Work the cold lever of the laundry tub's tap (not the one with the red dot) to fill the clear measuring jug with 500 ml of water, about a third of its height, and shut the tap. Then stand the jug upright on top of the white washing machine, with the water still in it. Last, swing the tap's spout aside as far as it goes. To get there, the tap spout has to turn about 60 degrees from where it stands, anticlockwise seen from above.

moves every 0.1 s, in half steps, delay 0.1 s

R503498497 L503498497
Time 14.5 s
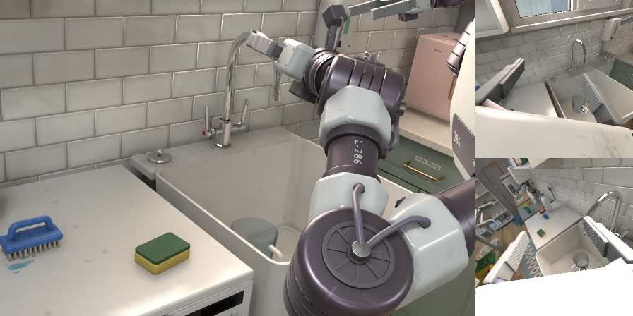C524 R575548576409529472474513596104e677563559 L522552471465507594588537530104e531572348

R499508498499502498500
R493526498498506494500
R483554499499512490500
R475580502497516484500
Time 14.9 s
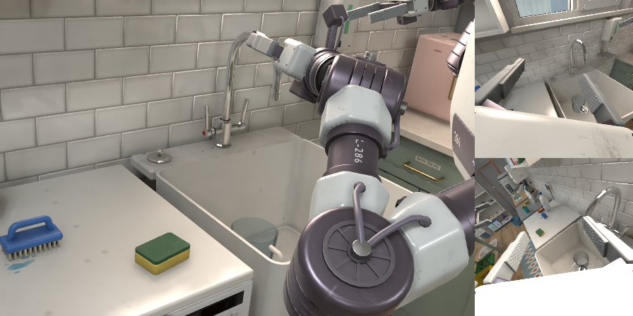C524 R574551576409531474477515596104e677564558 L522552471465507594588537530104e531572348

R470600503496520480500
R468606504495522478500e494532495
R467612502495524478500e489532499
R467612502495524478500e488526502
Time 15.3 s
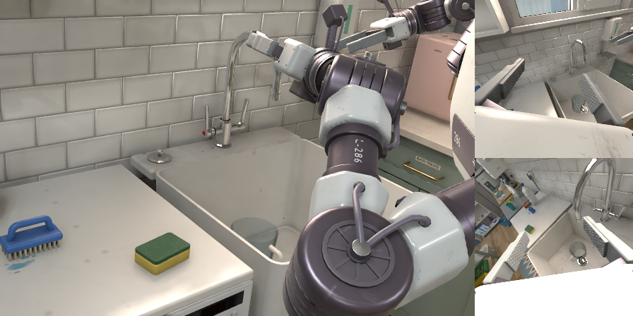C524 R567572577411543485493520598104e676569557 L522552471465507594588537530104e531572348

R469614501495524478500e485520505
R470614503495524477500e480518510
R470612503497524476500e474516517
R470612503497524476500e467514523
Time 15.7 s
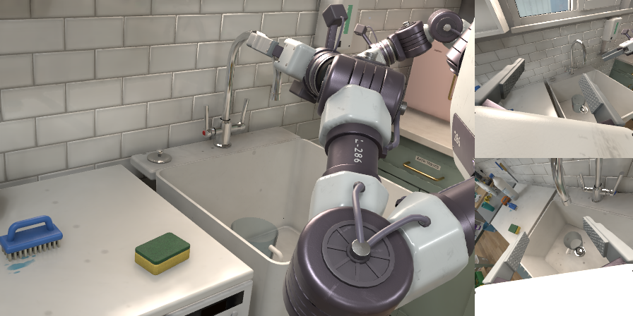C524 R560595579417556497513524596104e674574558 L522552471465507594588537530104e531572348

R469612501497524478500e462514525
R469614501495524478500e455512529
R471612503495524478500e447508531
R471612503495526477500e438508536
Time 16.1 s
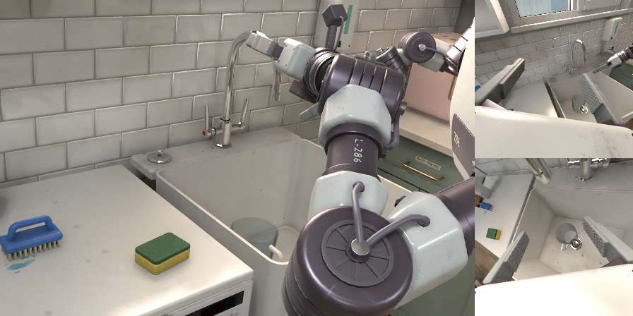C524 R553619579427568508532524592104e666577562 L522552471465507594588537530104e531572348

R471612503495524477500e430504539
R471610501495524478500e422502539
R477590501496520482500e431500532
R486560502500514485500e446490528
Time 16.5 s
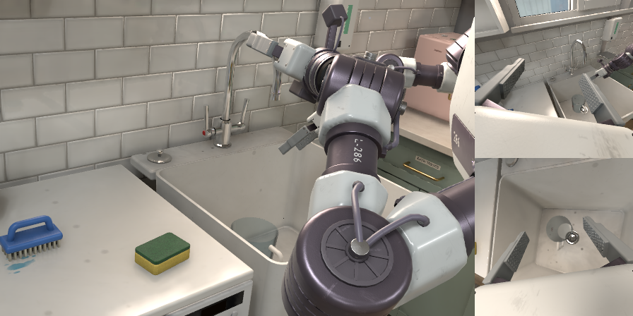C524 R547642580441579516550521584104e653579570 L522552471465507594588537530104e531572348

R497532509501510491500e448428542 L503498497
R497528503500508494500e428376556
R494534494498506494500e409384550
R489534493498506494500e407424531
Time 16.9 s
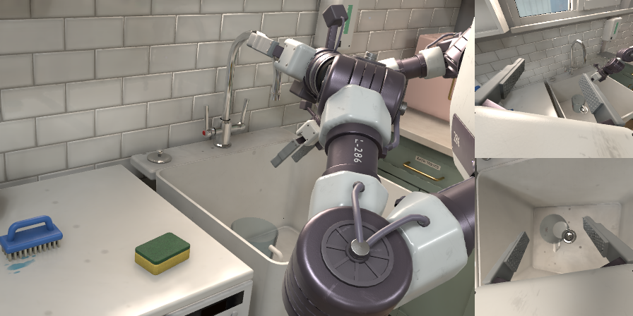C524 R545649581447582519557518580104e642566578 L522552471465507594588537530104e531572348

R489536497498508492500
R485556500496512489500
R479584500496518482500e332478500
R474602498496520480500e329512485
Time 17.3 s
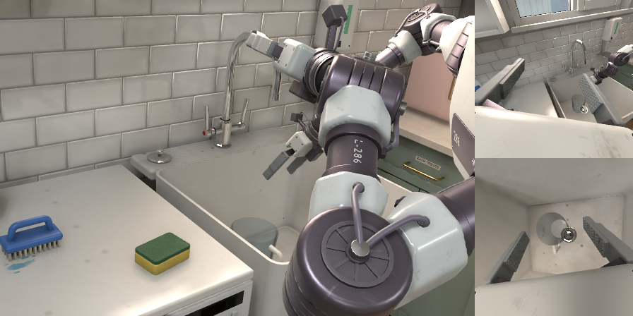C524 R542658581453586521563516576104e621554584 L522552471465507594588537530104e531572348

R471598494496520480500e362540474
R482578495497518484500e408546474
R491548497498512488500e445538480
R499522498e473526488
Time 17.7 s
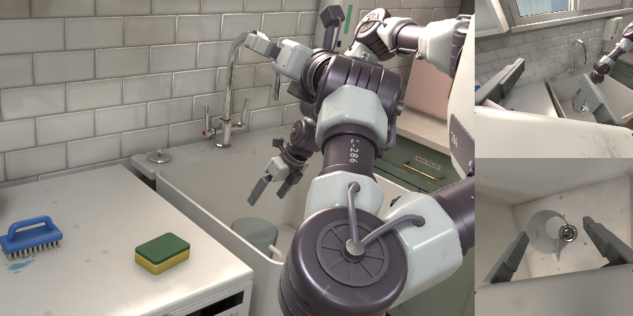C524 R537679581468592524575509566104e593559580 L521553471465507594588537530104e531572348

R502506499499502498500
hold
hold
hold
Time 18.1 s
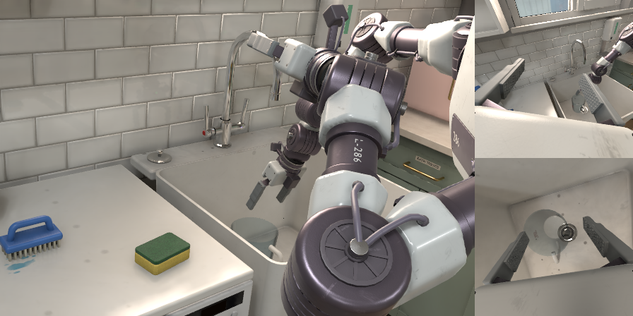C524 R536681581470593523576508564104e590562579 L522552471465507594588537530104e531572348

hold
hold
R503496497
R503494497
hold
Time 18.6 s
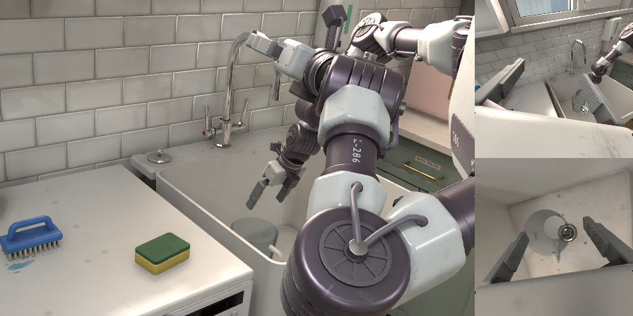C524 R536681581470593523576508564104e590562579 L522553471465507594588537530104e531572348

hold
hold
R508514504500500500488
R515532508500500500465e501528496
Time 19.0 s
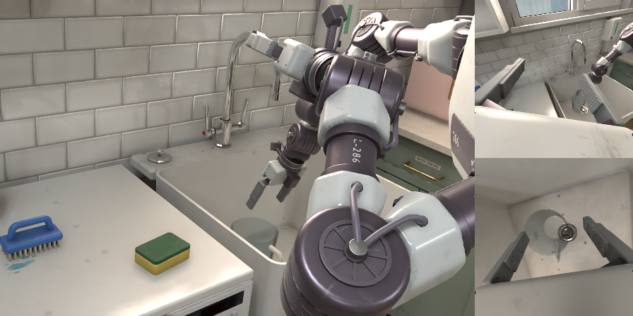C524 R536681581470593523576508564104e591562579 L522552471465507594588537530104e531572348

R521554512e501548491
R523568514500502500460e496554487
R518568509
R510564505500500500466
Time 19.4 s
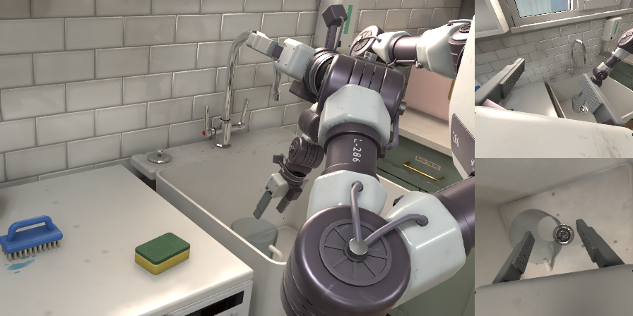C524 R540693583471593523577508564074e591569578 L522552471465507594588537530104e531572348

R503558501
R502558499500500500477
R502550499
R502540499
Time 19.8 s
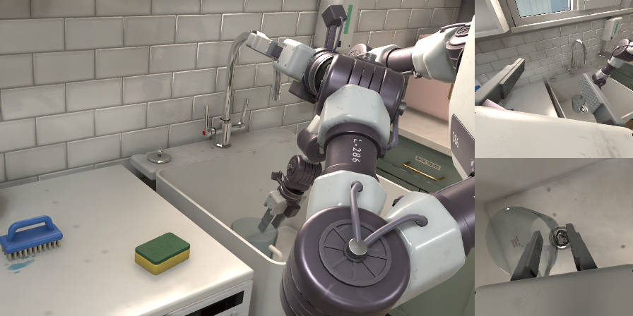C524 R541706584471593523577508564039e586579573 L522553471465507594588537530104e531572348

R500522500
hold
hold
R501496497503500501462
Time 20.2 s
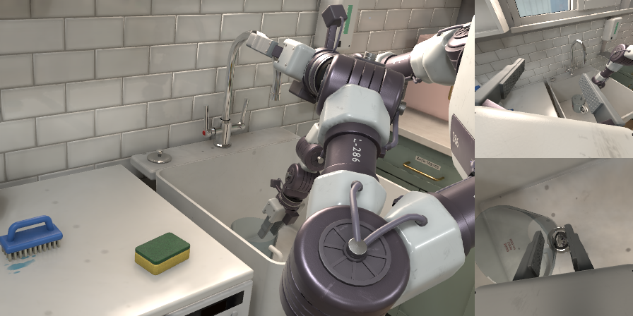C524 R541710584471593523577508564038e584584570 L522553471465507594588537530104e531572348

hold
R503498497500500500500
hold
hold
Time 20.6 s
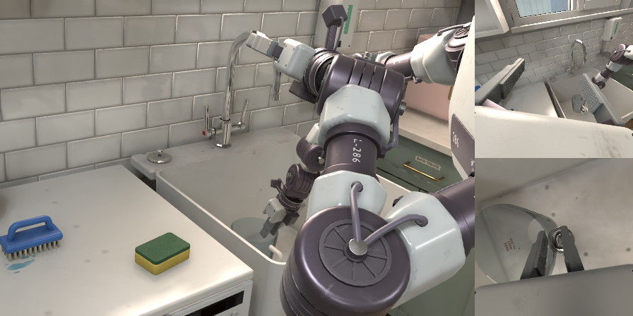C524 R541710584471593523577508564020e585584570 L522552471465507594588537530104e531572348

hold
hold
hold
hold
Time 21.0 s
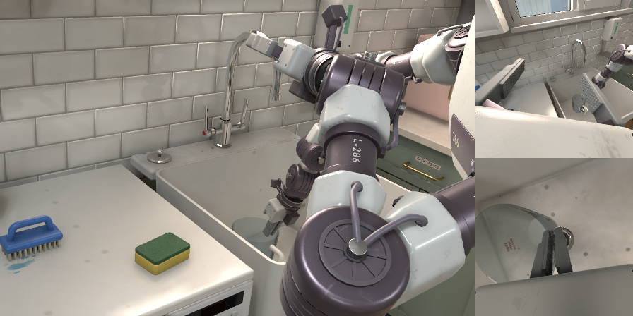C524 R541710584471593524577508564007e585584570 L522553471465507594588537530104e531572348

hold
hold
hold
R502478499
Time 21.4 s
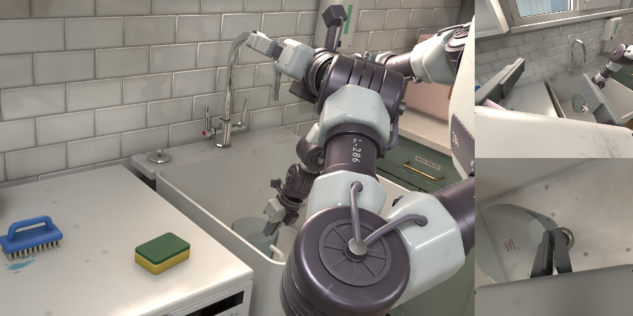C524 R541710584471593524577508564006e584584570 L522553471465507594588537530104e531572348

R504462505500502500500e521476519
R515460520500510500500
R528474535500520500500
R533488544501526502500
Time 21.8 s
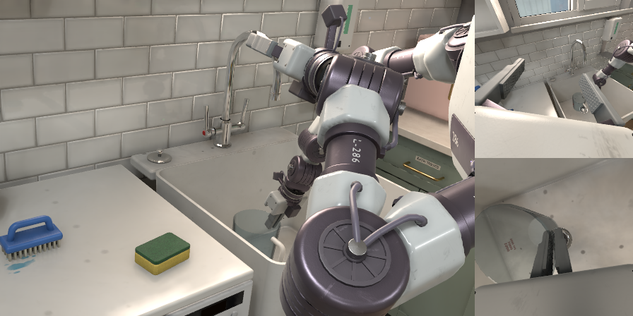C524 R542705587472593525579507560006e588580573 L522552471465507594588537530104e531572348

R532500542501528502500
R524512530500520500500
R514520519
R509528508500502500500
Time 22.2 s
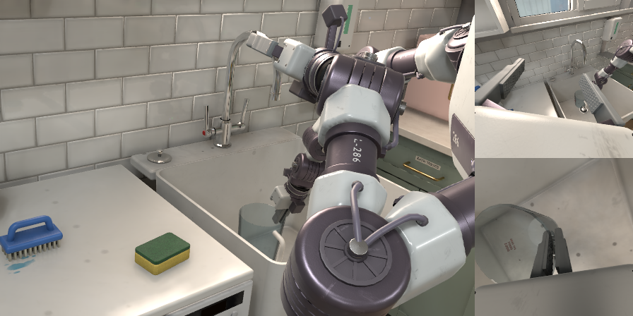C524 R548706595477593529588507547006e591580574 L522552471465507594588537530104e531572348

R503526501
R501516497
R501504497
R502500499
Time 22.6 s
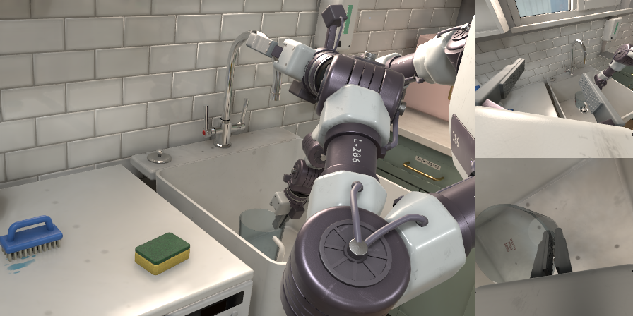C524 R548710595477593529588507547006e589585572 L522552471465507594588537530104e531572348

hold
hold
R502498499
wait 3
R501496497
hold
hold
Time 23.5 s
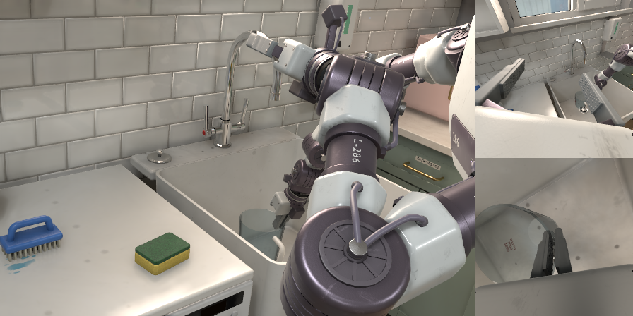C524 R549710595477593529588507547006e590585572 L522553471465507594588537530104e531572348

hold
R502498499500500500531
hold
hold
hold
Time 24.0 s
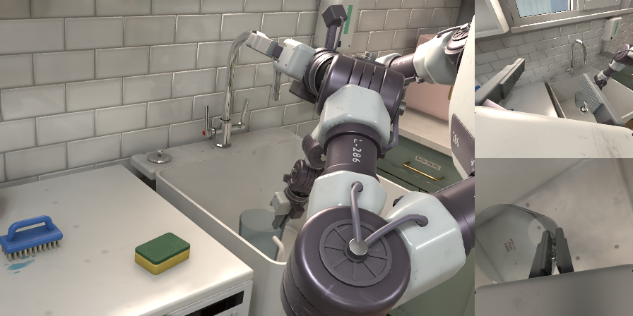C524 R549710596477593529588507547013e589585572 L522552471465507594588537530104e531572348

hold
hold
R501494497
R501480497
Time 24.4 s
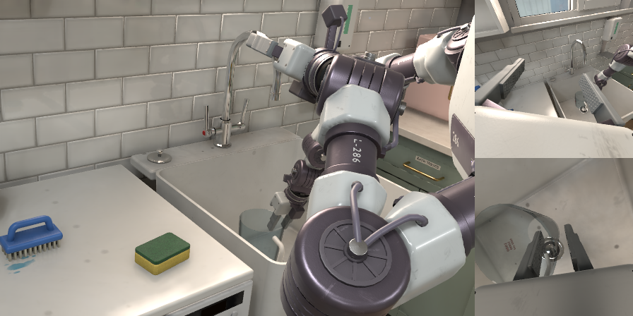C524 R549710595477593529588507547038e589585572 L522553471465507594588537530104e531572348

R501462497501500502500
R503438497
R503420497
R501408504
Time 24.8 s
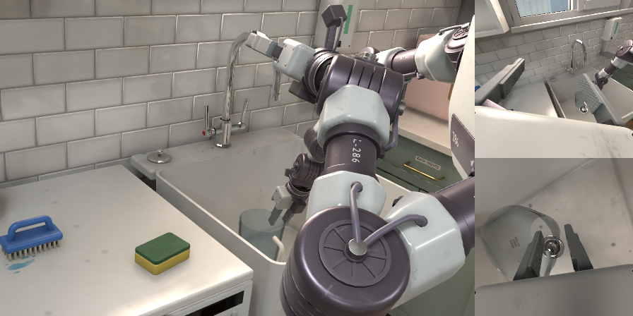C524 R549704595476593530588508547038e592579575 L522553471465507594588537530104e531572348

R500408513
R498402528
R498400540
R497400551
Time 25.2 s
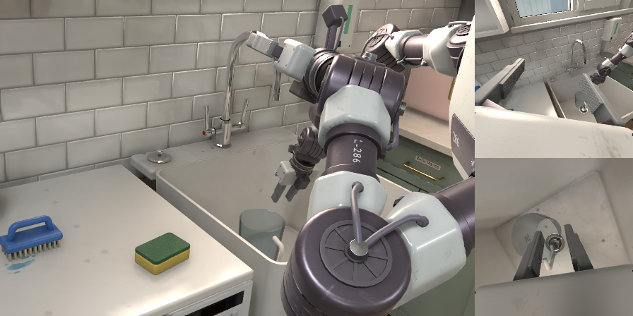C524 R549685598476592530588508547038e601566581 L522552471465507594588537530104e531572348

R496402554
R492404555
R490406554
R483408552503496501500
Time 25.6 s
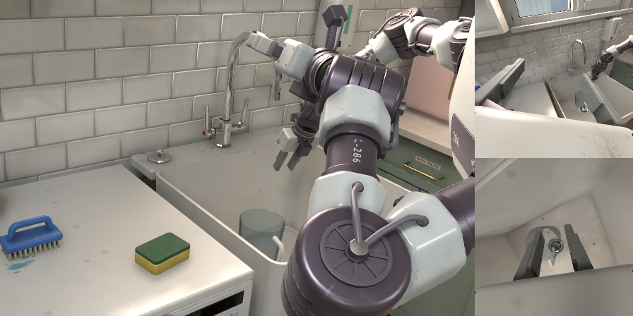C524 R548666609476593529588508547038e611556583 L522552471465507594588537530104e531572348

R477412547506488505500
R470422543509478510500
R466430538512472513500
R461432537514468517500
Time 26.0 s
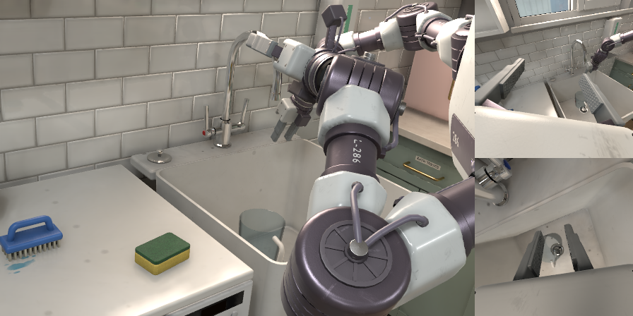C524 R543648619471591530584509554038e617552584 L522553471465507594588537530104e531572348

R456432535514468517503
R456430535516468516503
R455432531515470514500
R460436532513470515500
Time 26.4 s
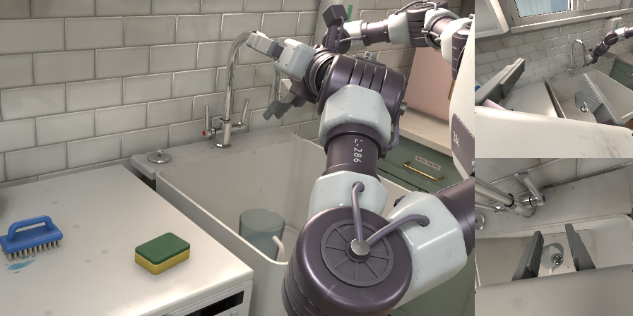C524 R534635627454584530568511572041e621550584 L522552471465507594588537530104e531572348

R463442529511472513500
R471454522510480512500
R481468512507488508500
R493482504504494505500
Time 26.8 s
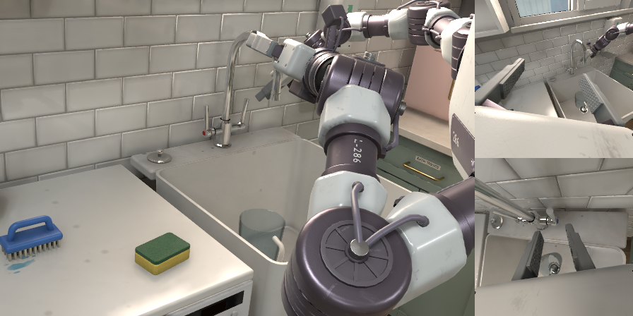C524 R527624633442577527552510585041e621549584 L522553471465507594588537530104e531572348

hold
hold
hold
hold
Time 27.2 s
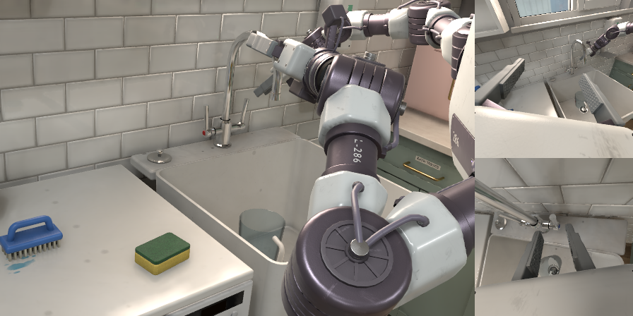C524 R526622634440575527550510586041e621549584 L522552471465507594588537530104e531572348

R501498497
hold
R501498496
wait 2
R501500497500500500497
R494508502
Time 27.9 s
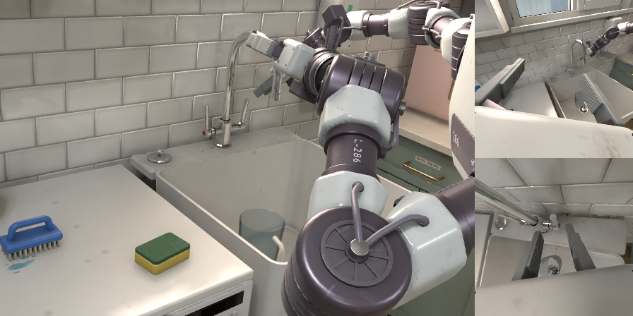C524 R525622634440575527550510586041e621549584 L522552471465507594588537530104e531572348

R485518505
R475528508
R472534511
R470536512
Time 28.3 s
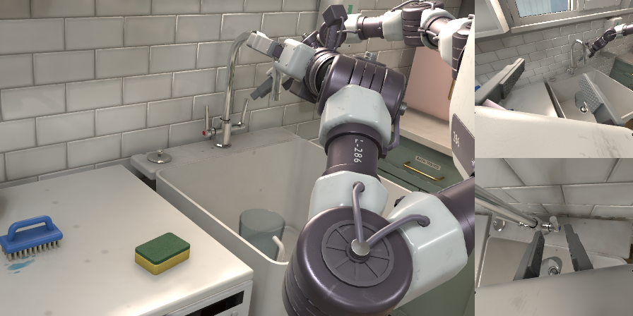C524 R523626635440575526550510586038e616551584 L522552471465507594588537530104e531572348

R472534511502500499496
R477530507e450514495
R481522506e455510495
R489510504
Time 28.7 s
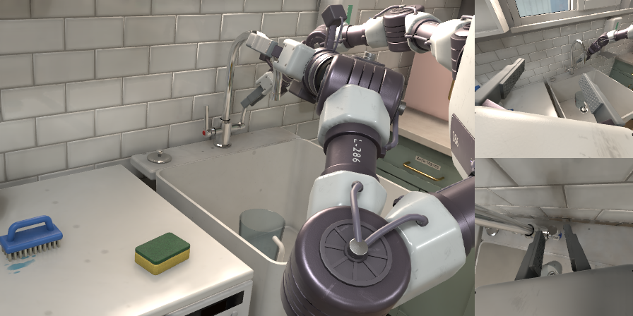C524 R516633638440576526550509586034e607554583 L522553471465507594588537530104e531572348

hold
hold
R503496497500500500466
hold
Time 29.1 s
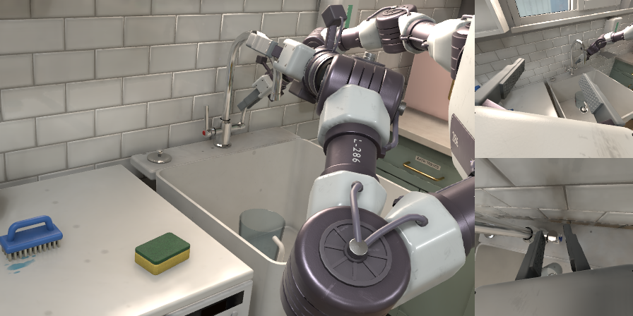C524 R515635638440575527550509586034e604555583 L522553471465507594588537530104e531572348

hold
hold
hold
hold
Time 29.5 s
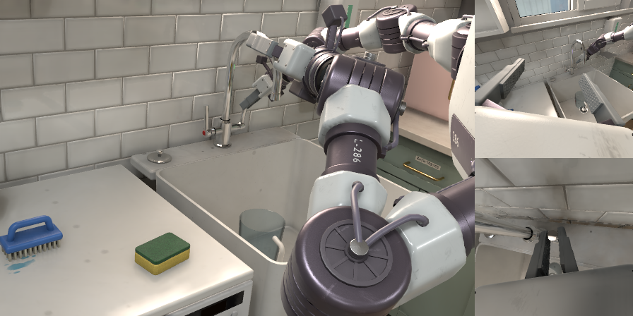C524 R515635639440576527550509586013e604555583 L522553471465507594588537530104e531572348

hold
hold
hold
hold
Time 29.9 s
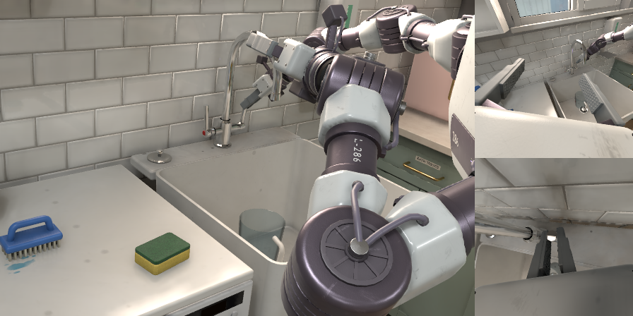C524 R515635639440576526550510586013e604555583 L522552471465507594588537530104e531572348

R506496492508500506500
R509494489517500514500
R512494486525500519500
R514494483528500523500
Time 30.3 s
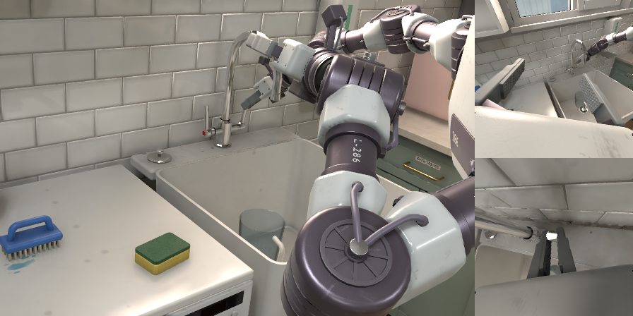C524 R515635638436571530550508586012e608555583 L522553471465507594588537530104e531572348

R515496483531500524500
R515498481533500523500
R515498481533500523500
R513500481532500521500
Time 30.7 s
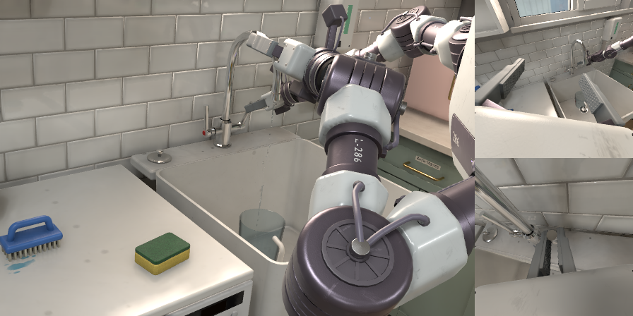C524 R517635635425551543549499587012e615556584 L522552471465507594588537530104e531572348

R513502481532500521500
R514502483533500523500
R514504483533502523500
R514506483533502523500
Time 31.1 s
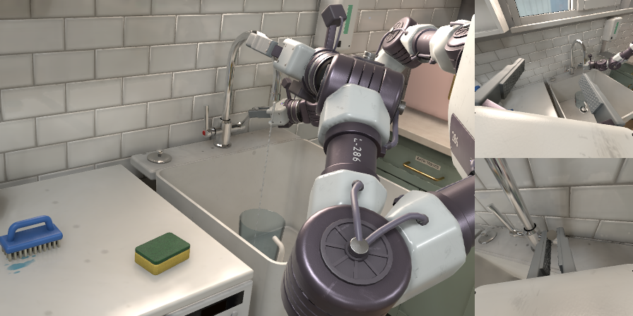C524 R520635633418526551550488586012e610564582 L522553471465507594588537530104e531572348

R512506486533502523500
R512508486533502523500
R510508486528502521500
R509506489522502516500
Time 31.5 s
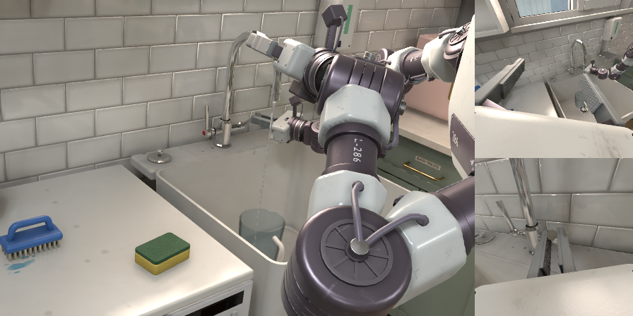C524 R522637630416499554553479582012e603583576 L522552471465507594588537530104e531572348

R506502492513504508500
R505500494
hold
hold
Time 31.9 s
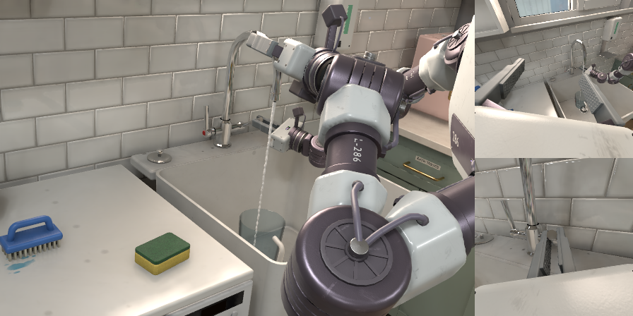C524 R523638629416487553555475580012e601594570 L522553471465507594588537530104e531572348

hold
hold
hold
hold
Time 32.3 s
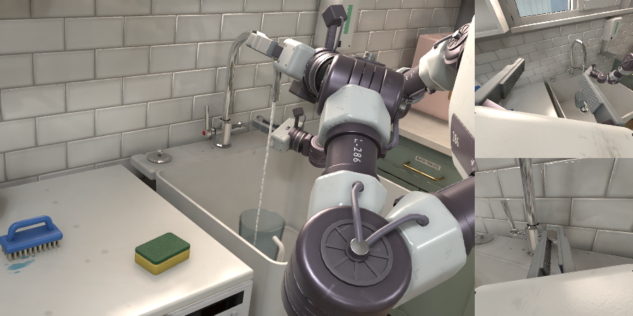C524 R523638629416487553555475580012e601594570 L522553471465507594588537530104e531572348

hold
hold
hold
hold
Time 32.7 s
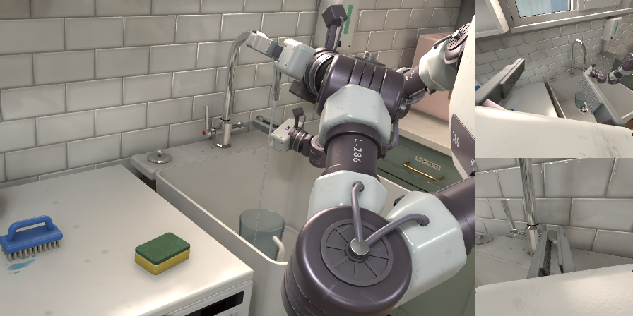C524 R523638629416487553555475580012e601594570 L522553471465507594588537530104e531572348

hold
hold
hold
hold
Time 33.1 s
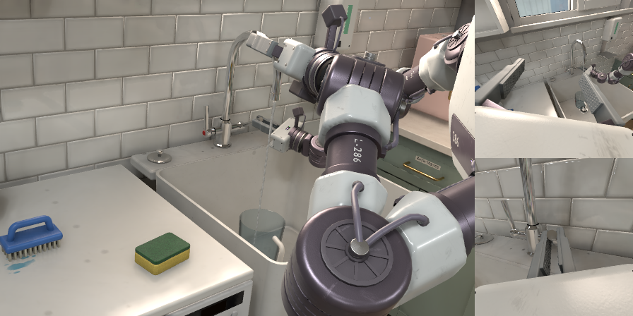C524 R523638629416487553555475580012e601594570 L522553471465507594588537530104e531572348

hold
hold
hold
hold
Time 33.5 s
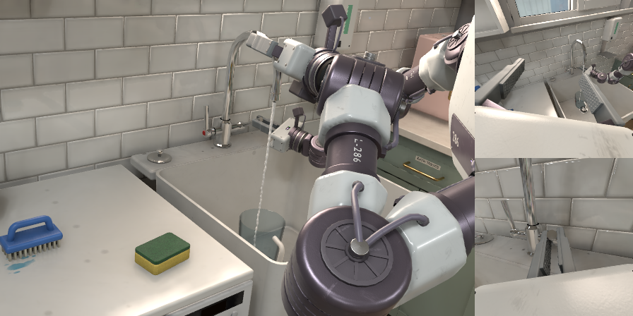C524 R523638629416487553555475580012e601594570 L522553471465507594588537530104e531572348

hold
hold
hold
hold
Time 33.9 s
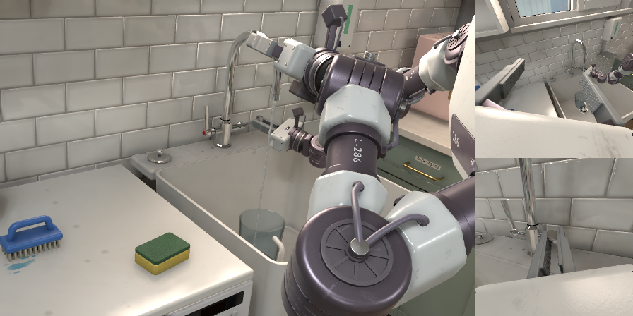C524 R523638629416487553555475580012e601594570 L522553471465507594588537530104e531572348

hold
hold
hold
hold
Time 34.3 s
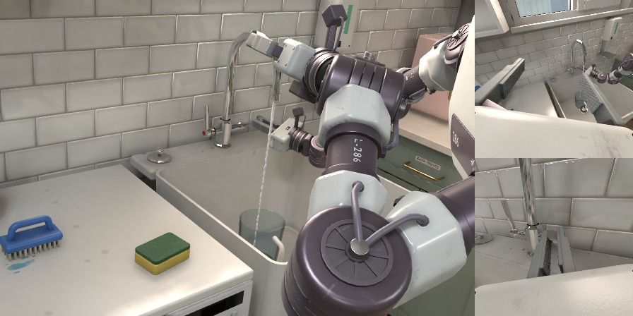C524 R523638629416487553555475580012e601594570 L522553471465507594588537530104e531572348

hold
hold
hold
hold
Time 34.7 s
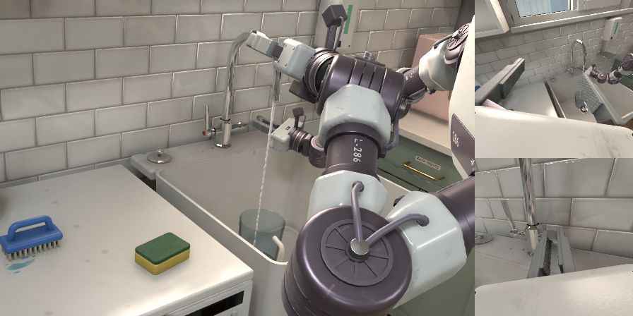C524 R523638629416487553555475580012e601594570 L522553471465507594588537530104e531572348

hold
hold
hold
hold
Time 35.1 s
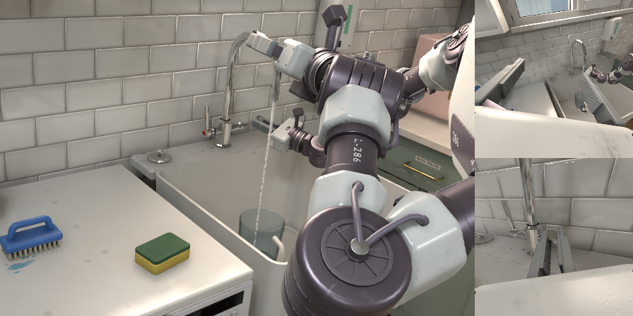C524 R523638629416487553555475580012e601594570 L522553471465507594588537530104e531572348

hold
hold
hold
hold
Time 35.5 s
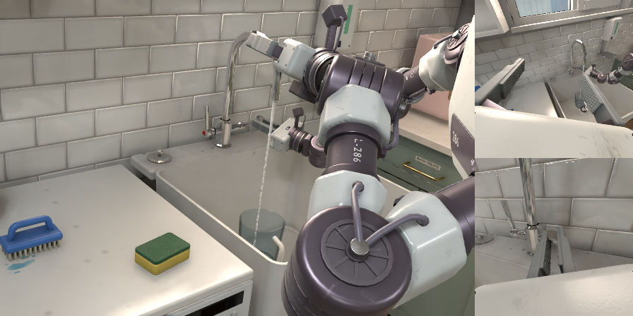C524 R523638629416487553555475580012e601594570 L522553471465507594588537530104e531572348

hold
hold
hold
hold
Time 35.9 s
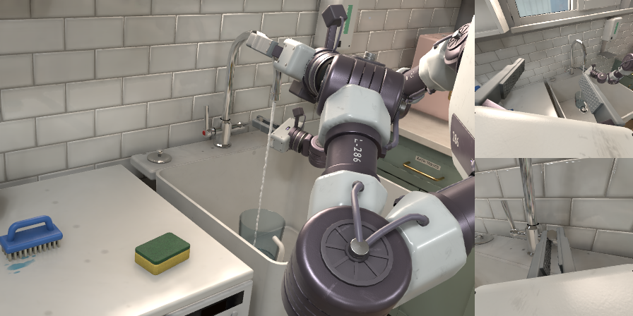C524 R523638629416487553555475580012e601594570 L522553471465507594588537530104e531572348

hold
hold
hold
hold
